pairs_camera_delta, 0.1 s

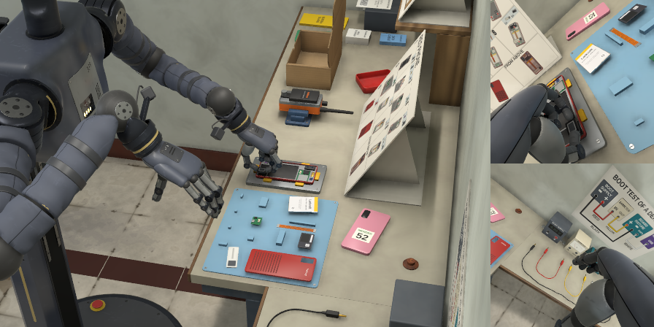R -107 67 1511, 4 79 61, 97 12 -21, 96, tips 15 -12 123, 21 106 124, 4 106 125, -13 107 122, -28 104 102. L 44 21 2121, 4 79 61, -97 -12 23, 9, tips 18 -30 107, 18 -63 108, 6 -45 64, -10 -42 57, -22 -42 52. Base. Camera 1339, -4 -79 -61

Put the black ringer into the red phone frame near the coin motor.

R: position x=+0 y=+0 z=+0 | L: position x=+1 y=+0 z=+4 rotation rx=+0.1 ry=-0.1 rz=-0.1 grip=-9 thumb thumb_x=+1 thumb_y=-3 thumb_z=-2 index index_x=+1 index_y=+5 index_z=-2 middle middle_x=+0 middle_y=+0 middle_z=+0 ring ring_x=+0 ring_y=+0 ring_z=+0 little little_x=+1 little_y=+1 little_z=+1 | base forward=+0 left=+0 turn_left=+0.0
